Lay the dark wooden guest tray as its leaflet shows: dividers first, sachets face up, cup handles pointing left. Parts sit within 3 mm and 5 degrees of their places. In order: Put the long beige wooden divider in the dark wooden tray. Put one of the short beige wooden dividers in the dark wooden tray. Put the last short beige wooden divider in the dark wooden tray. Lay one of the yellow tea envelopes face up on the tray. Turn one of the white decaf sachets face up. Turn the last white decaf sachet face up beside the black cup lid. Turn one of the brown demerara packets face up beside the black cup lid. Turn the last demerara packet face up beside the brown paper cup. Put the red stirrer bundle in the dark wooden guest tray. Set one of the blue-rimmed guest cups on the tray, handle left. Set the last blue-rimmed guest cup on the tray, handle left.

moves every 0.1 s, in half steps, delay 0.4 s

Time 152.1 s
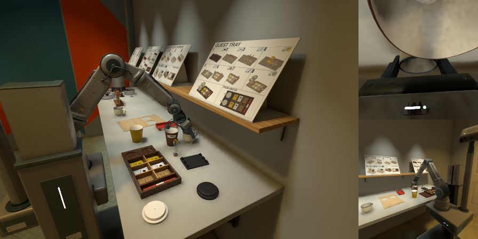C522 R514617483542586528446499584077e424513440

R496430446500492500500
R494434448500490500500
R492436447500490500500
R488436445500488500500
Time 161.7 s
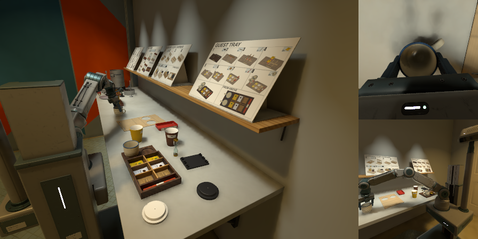C522 R369613592522596519566500425076e375539496

R564454421498564500500
R567458419498564500500
R567460417498562500500
R569462416498562500500
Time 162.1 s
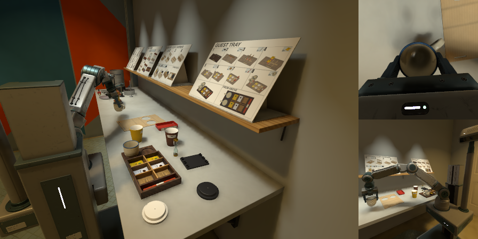C522 R378601580527596511536501407076e377527487

R570466414498562500500
R572468412498560500500
R574470412500558500500
R574472410500558500500
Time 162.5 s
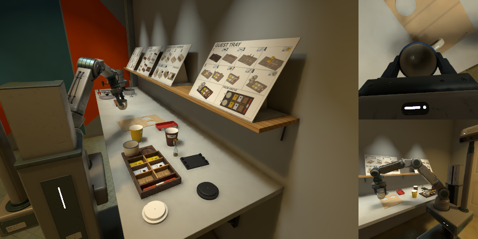C522 R392592563529596498491500400076e380517477

R575474409498558500500
R573478408498558500500
R573480408498558500500
R571482408500558500500
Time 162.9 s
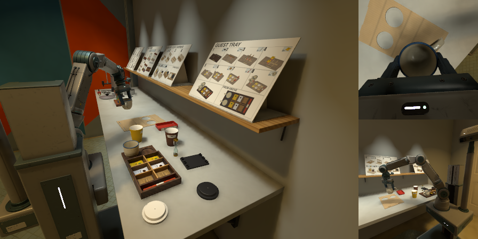C522 R407586544525596486450501414076e383509466

R570484410500558500500
R568488409498558500500
R567492409498560500500
R565494409500562500500
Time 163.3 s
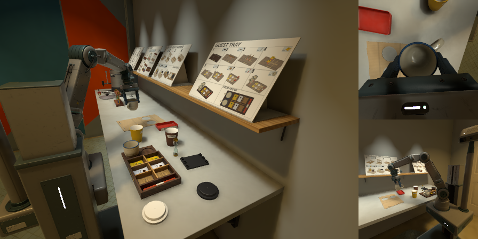C522 R422582525517596477418500442076e386504456

R563498408500562500500
R558502411500564500500
R554508413498566500500
R549512414498568500500
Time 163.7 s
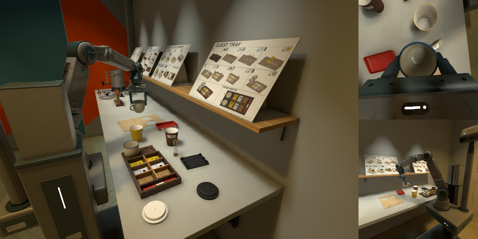C522 R436580505505596472401500483076e389502448

R542518419500570500500
R535524423500572500500e523500478
R529530424500574500500
R524536427500574500500
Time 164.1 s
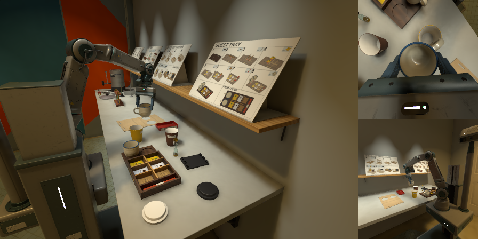C522 R448581486492596472405500530076e393501443

R519538432500574500500
R514544438500572500500
R509550441500572500500
R504552448500566500500
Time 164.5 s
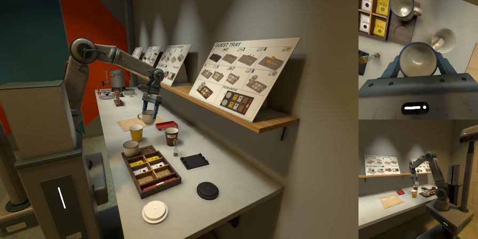C522 R455587470479596481434500575076e397501439

R502550458500556500500
R502544470500542500500
R499538482500526500500
R500528492500514500500
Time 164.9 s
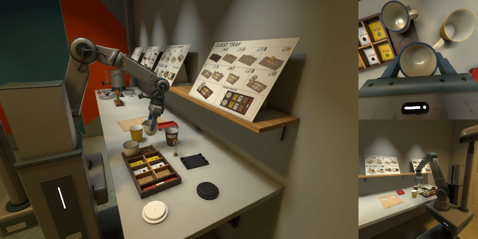C522 R458597456472596495482500598076e400501437

R499512496
hold
hold
hold
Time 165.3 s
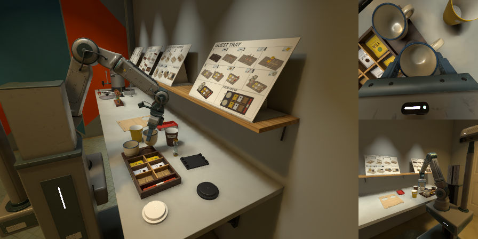C522 R458606451471596503509500600076e403502437

R487512491
R475526483500498500500
R476534485
R487532493
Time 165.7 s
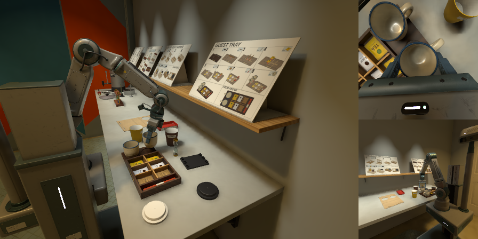C522 R458607451471596503510500600076e403502437

R496522497
R498508498500500500522
hold
hold
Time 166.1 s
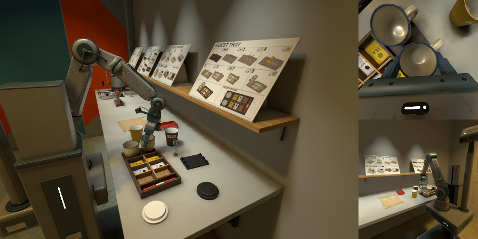C522 R454613448471596503509500600076e403502437

hold
hold
hold
R508478500
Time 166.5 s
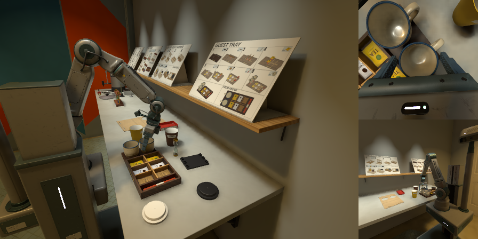C522 R454615448471596503509500600098e404502438

R515452499
R518426499
R518410499498500498500
R512404500498500491500
R502408500498500487512
R496426499499500485500
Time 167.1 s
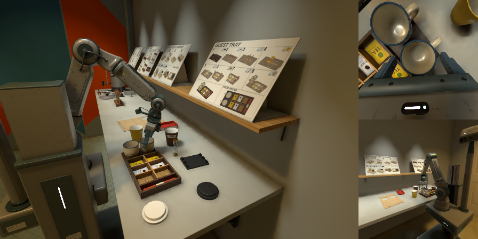C522 R456608448471596503509500600098e401501435

R496450499498500487500
R498474502
R500492502500498498500
hold
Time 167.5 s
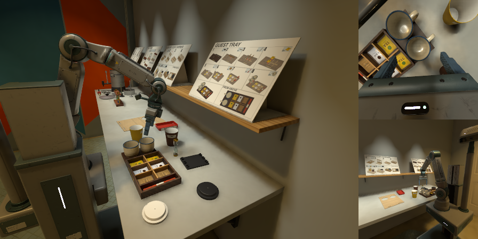C522 R457589448478598502509500600110e390497427

hold
hold
hold
hold
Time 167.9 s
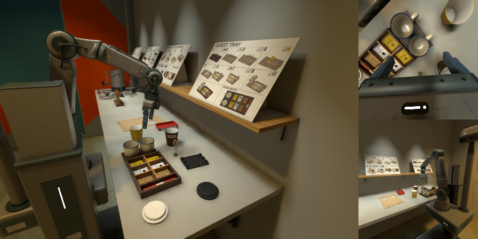C522 R457584448482598501509500600110e388496425

hold
hold
hold
hold
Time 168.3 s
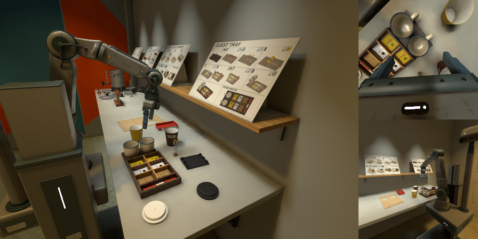C522 R457584448482598501508500600110e388496425

hold
hold
hold
hold
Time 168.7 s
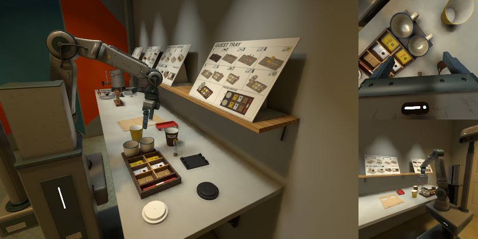C522 R457584448482598501508500600110e388496425

done
